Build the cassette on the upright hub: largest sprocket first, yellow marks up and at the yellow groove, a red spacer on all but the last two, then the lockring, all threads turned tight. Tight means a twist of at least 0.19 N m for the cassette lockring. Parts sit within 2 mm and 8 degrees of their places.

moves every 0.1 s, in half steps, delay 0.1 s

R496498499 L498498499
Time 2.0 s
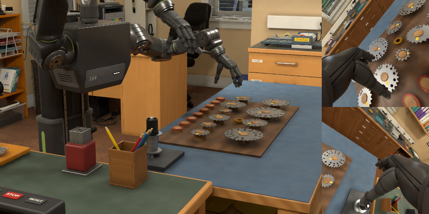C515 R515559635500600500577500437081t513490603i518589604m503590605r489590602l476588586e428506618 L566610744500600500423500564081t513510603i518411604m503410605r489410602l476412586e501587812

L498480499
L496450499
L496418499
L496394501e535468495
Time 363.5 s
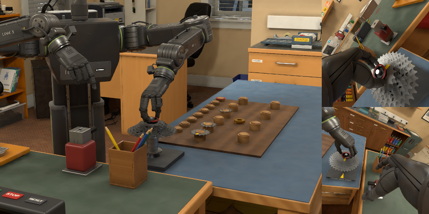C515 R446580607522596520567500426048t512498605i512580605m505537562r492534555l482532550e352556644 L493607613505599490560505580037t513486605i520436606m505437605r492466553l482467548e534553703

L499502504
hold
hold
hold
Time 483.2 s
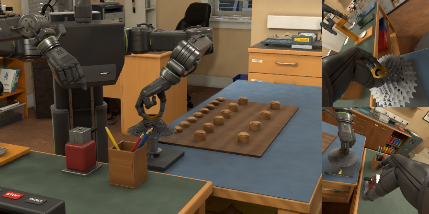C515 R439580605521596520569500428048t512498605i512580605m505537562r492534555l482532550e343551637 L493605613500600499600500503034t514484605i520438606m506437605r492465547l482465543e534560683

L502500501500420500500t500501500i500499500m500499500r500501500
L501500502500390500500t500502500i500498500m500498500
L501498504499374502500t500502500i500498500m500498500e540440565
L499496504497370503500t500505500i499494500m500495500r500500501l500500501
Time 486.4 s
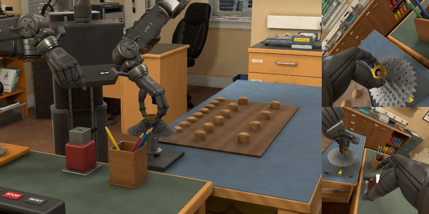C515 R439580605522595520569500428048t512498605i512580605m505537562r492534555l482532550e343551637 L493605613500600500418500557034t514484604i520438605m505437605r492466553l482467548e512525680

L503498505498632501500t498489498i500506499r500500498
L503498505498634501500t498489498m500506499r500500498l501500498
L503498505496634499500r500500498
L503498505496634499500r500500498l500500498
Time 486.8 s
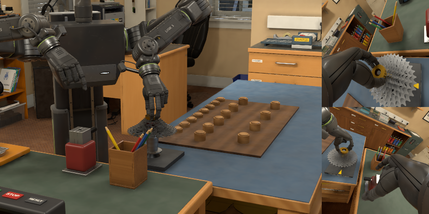C515 R439580605521596520569500428048t512498605i512580605m505537562r492534555l482532550e343551637 L493605613500600502485498599034t514484604i520438605m505437605r492466550l483467546e533534692

L503498503496634501500e562578531
L504498501498634501500
L504498501497634503500r500499498l500499499
L504498501497634503500
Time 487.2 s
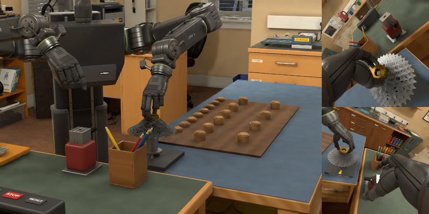C515 R439580605521596520569500428048t512498605i512580605m505537562r492534555l482532550e343551637 L493605613502600502554498584034t514483604i520438605m505436605r492466549l482466544e542546696

L504498501498634506500
L502498501498636506500e460566433
L501498502498630506500t497490498i499507499r499499499l500499499
L499498502498596506500
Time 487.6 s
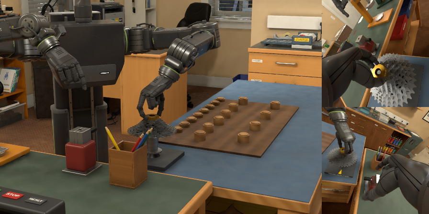C515 R439580605521596520569500428048t512498605i512580605m505537562r492534555l482532550e343551637 L493605613502600500594498535034t514483604i521437605m505436605r492465547l482466544e540556690

hold
hold
hold
L499498502500504500500
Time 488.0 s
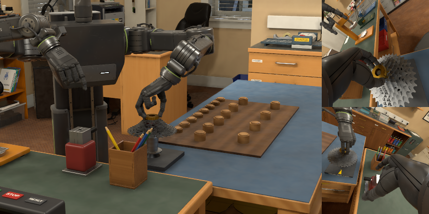C515 R439580605521596520569500428048t512498605i512580605m505537562r492534555l482532550e343551637 L493605613500600499600500504034t514483604i521438605m505437605r491464547l482465543e534560683

hold
hold
Lt497492499i499505500m501504499
L499498502502492501500t499497500i500502500m500502500
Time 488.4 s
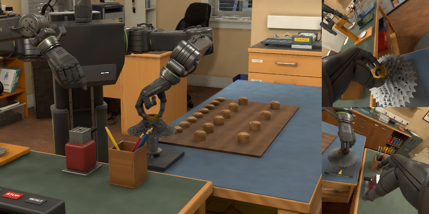C515 R439580605521596520569500428048t512498605i512580605m505537562r492534555l482532550e343551637 L493605613500600499600500503034t514484604i520438605m505437605r491464547l482465543e534560683

L501500502502458501500t500501500i500499500m500499500e521486522
L501500502500420500500t500501500i500498500m499498500
L501500502500390500500t500501500i500498500m500498500
L501498504499376502500t500502500i500498500m500497500e540440565
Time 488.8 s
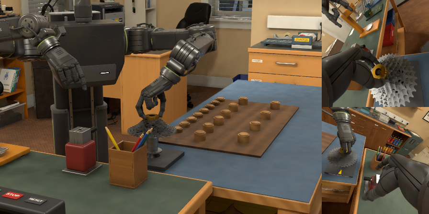C515 R439580605521596520569500428048t512498605i512580605m505537562r492534555l482532550e343551637 L494605613502600500593498535038t513486605i521435606m505435606r491464547l482465543e539556689

L499496504497370503500t500505500i500495500m500494500r500500501l500501501
L497496503497368503500t500505500i499494500r500502503l500500502
L496496505496370505500m500495500r500501505l500501503e475398516
L496496505497372503500i499499500m500499500l501502504e465418499
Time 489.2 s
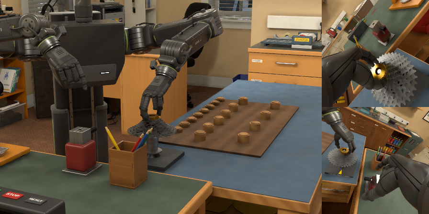C515 R439580605521596520569500428048t512498605i512580605m505537562r492534555l482532550e343551637 L494605613502600501555498584047t513490605i520430606m505430606r491466549l481465544e542547695

L497496503495372503500t499501500m500501500r500500502l501502504
L498496499496368501500r500499503l500500502
L501494498494366500500l500500501e431462448
L501494498494364498500r500500502l500500501
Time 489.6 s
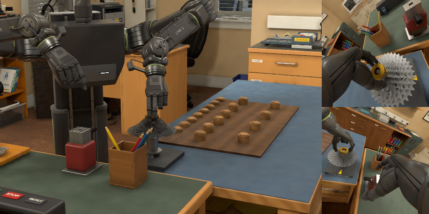C515 R439580605521596520569500428048t512498605i512580605m505537562r492534555l482532550e343551637 L493606614499600502479498598049t512491605i520430606m505430606r491465553l482467548e533534692

L500494500497364497500l501501502e404470432
L500496500499366498500r500500501l500500501e393474429
L499496502499366496500r500500501l500500501e380476430
L499496504499370496500e381484436
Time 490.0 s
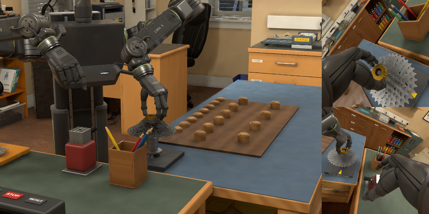C515 R439580605521596520569500428048t512498605i512580605m505537562r492534555l482532550e343551637 L494605613498600500425498566049t512491605i520430606m505430606r491465554l482467549e523530684

L497496503499402496500r500501501
L497496503501442498500
hold
hold
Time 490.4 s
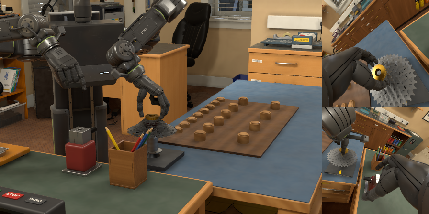C515 R439580605521596520569500428048t512498605i512580605m505537562r492534555l482532550e343551637 L493605613500600500402500520049t512491605i520430606m505430606r491466556l482467550e508528677

L501498504500496500500
hold
hold
L501500502t500498500i500501500m500503500e490496499
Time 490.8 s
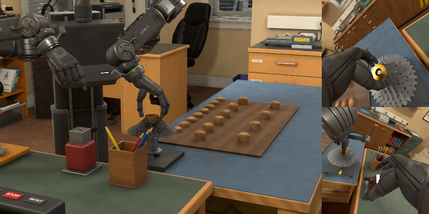C515 R439580605521596520569500428048t512498605i512580605m505537562r492534555l482532550e343551637 L493605613500600500402500519049t512491605i520430606m505430606r491466556l482467550e507528676

Lt500493500i500507500m500505500e485492500
Lt500490500i500510500m500505500
Lt500496500i500505500m500506500
L501498502500502500500i500505500m500506500
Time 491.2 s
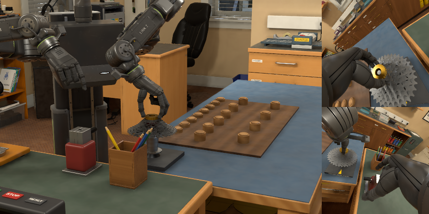C515 R439580605521596520569500428048t512498605i512580605m505537562r492534555l482532550e343551637 L493605613500600500402500519037t512485605i520436606m505436606r491466556l482467550e506527677

L501498502500508500500t500498499i500503499m500501499
L501498502500542500500t501492499i500506499m500502499r500500499l501500499
L501498502498578499500t501487497i499507498m500503498r500500497l501500498
L501498504498608499500t501487498m500504499e582496547
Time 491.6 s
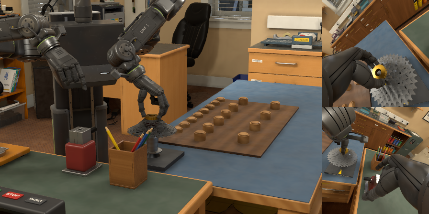C515 R439580605521596520569500428048t512498605i512580605m505537562r492534555l482532550e343551637 L493605613500600500404500530035t513485605i520438606m505437605r491466555l482467549e507527677

L499498504500624500500t500487498i499507499m500505499l501500498e611522555
L501498504500632500500m500504499r500500498l501500498e627546559
L501498502498634499500i500508499r500500498
L501498502498634499500r500500498l500500498
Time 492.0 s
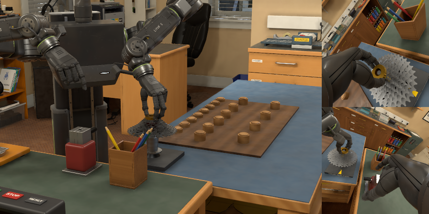C515 R439580605521596520569500428048t512498605i512580605m505537562r492534555l482532550e343551637 L493605613500600501443499582034t513484604i520437606m505437605r492466552l483467547e521528685

L501498504498634499500
L501498504498634501500r500500498l500500498
L501498502498634501500e563578534
L504498501495634503500
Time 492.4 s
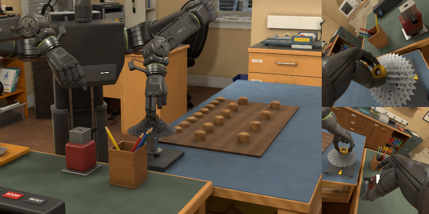C515 R439580605521596520569500428048t512498605i512580605m505537562r492534555l482532550e343551637 L493605613501600502521498598034t512484604i520437606m505437605r492467550l482467545e538538695

L504498501495634503500m501506499r500499498l500499499
L502498501497634503500
L501498502499634504500
L501498502498636506500e460566433
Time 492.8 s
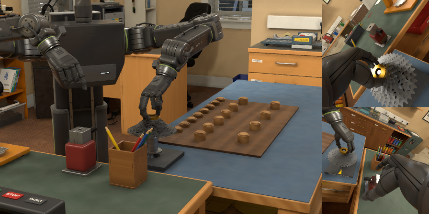C515 R439580605521596520569500428048t512498605i512580605m505537562r492534555l482532550e343551637 L493605613503600501581497559034t513484605i521437606m506437605r492466548l482466544e542554693

L499498504500630506500
L499498504500596506500
hold
hold
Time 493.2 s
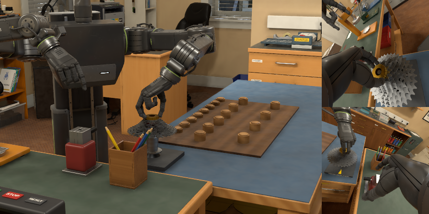C515 R439580605521596520569500428048t512498605i512580605m505537562r492534555l482532550e343551637 L493605613501600500600499509034t513483605i521437606m506437605r492466548l482466544e536559685

L500498506499510502500t499493498i499507498m500503499r500499499l500499499
hold
L499498504t500492499i499507499
L501498502500500500500t501490499m500504499r500499500
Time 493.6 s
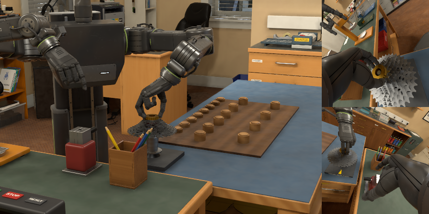C515 R439580605521596520569500428048t512498605i512580605m505537562r492534555l482532550e343551637 L493605613499600500600501503035t512484604i520437605m506437605r492465547l482465543e534560683

Lt501489498i499508499
L501498504t501492499i499506499m500503499
Lt500498500i500502500m500501500
L500498506500492500500t500501500i500499500m500499500r500501500
L502498507500460500500t500502500i500499500m500499500e525484530
L502498507500420500500t500502500i500498500m500498500
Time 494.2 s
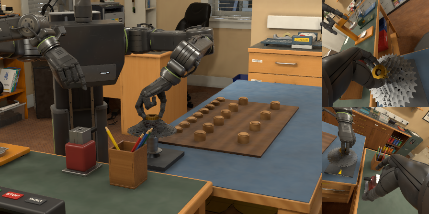C515 R439580605521596520569500428048t512498605i512580605m505537562r492534555l482532550e343551637 L493605613500600500600500505037t512485605i521436606m506436605r492465547l482465543e534560683

L502498507500390500500t500503500i500497500m500498500
L501498504499374502500t500505500i500494500m500495500r500500501l500500501e540442565
L499496504497370503500m500495500
L497496503497368503500i499496500r500501505l500501503
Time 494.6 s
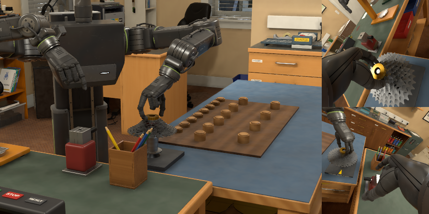C515 R439580605521596520569500428048t512498605i512580605m505537562r492534555l482532550e343551637 L494605614502600501581498559045t512489605i521431606m506432605r492465548l482465543e541554692

L495496505497370503500i499499500m500497500r500501504l501503504
L495496505497372503500i500501500m500501500l501502505e464416496
L497496503495372503500r500500502
L498496499494370500500
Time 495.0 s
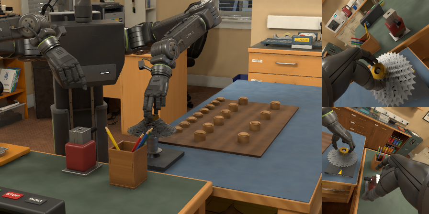C515 R439580605521596520569500428048t512498605i512580605m505537562r492534555l482532550e343551637 L494606614500600502523498597049t512491605i520430606m506429605r492466552l482468548e539539696

L501494498494366500500r500500502l500500501e434464447
L501494498494366498500l500500501
L500494500497366497500r500500502e405470431
L498498501499366498500e382462431
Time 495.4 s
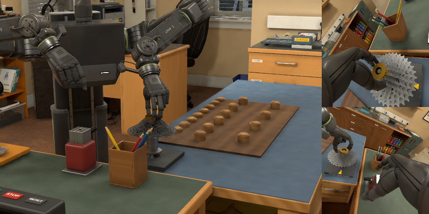C515 R439580605521596520569500428048t512498605i512580605m505537562r492534555l482532550e343550637 L494605614498600501453499588048t512491605i520430606m506430605r492466554l482468549e531533690

L499498502499366498500e371466432
L499496504499370496500e369474439
L497494503499402496500
L497494503501442498500e437496472
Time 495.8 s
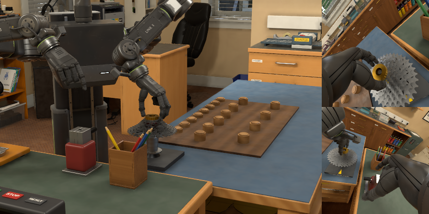C515 R439580605521596520569500428048t512498605i512580605m505537562r492534555l482532550e343551637 L494605614499600500407499536048t512491605i520430606m506430605r492466555l482468550e513527680

L499496504501474498500
hold
hold
hold
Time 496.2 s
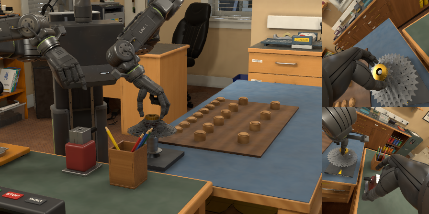C515 R439580605521596520569500428048t512498605i512580605m505537562r492534555l482532550e343551637 L493605614500600500402500519048t512491605i520430606m506430605r492466555l482468550e505526677

Lt500498500i500502500m500502500
Lt500492500i500507500m500508500
L501500502t501497500i499501500m500501500
Lt501489499i499505499m499505499r500500499l500500499
Lt500498500i500504500m500504500r499500500l500500501
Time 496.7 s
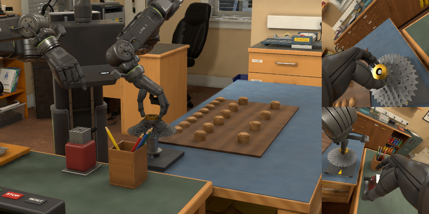C515 R439580605521596520569500428048t512498605i512580605m505537562r492534555l482532550e343551637 L493605614500600500402500519040t513486605i520434606m506434605r492466555l482468550e505526677

Lt500499500i500506500m500505500
L501498502500502500500i500501500m500502500r500500501l500500501
L501498502500508500500t501488498i499505499m500504499r500500499l500499499
L501500502500540500500t502477495i499509498m500508497r500500497l501500498
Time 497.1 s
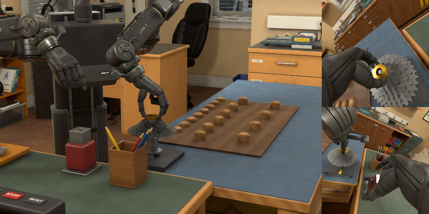C515 R439580605521596520569500428048t512498605i512580605m505537562r492534555l482532550e343551637 L493605614500600500402500519037t513486605i520436606m505437605r491466555l482468550e505526677

L501500502500578500500t502472492i499513497m500511496
L504500501500608500500l501500498e589502547
L504498501499624502500t502472491i499514497m500512496r500500498l501500498e622530556
L504498501499632502500i498514497r500500498e636556562
